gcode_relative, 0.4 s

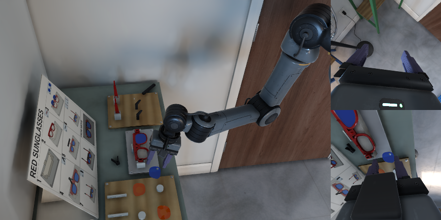R 411 -500 879, 23 -15 -96, -53 81 -25, 47. L 474 48 945, -10 -51 -85, -97 25 -3, 94. Base. Camera 951 -109 1811, -58 -40 -71, -60 80 4

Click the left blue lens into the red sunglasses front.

T1 G91 G1 X10.9 Y4.4 Z-30.3 A7.3 B11.4 C0.4 S46.7
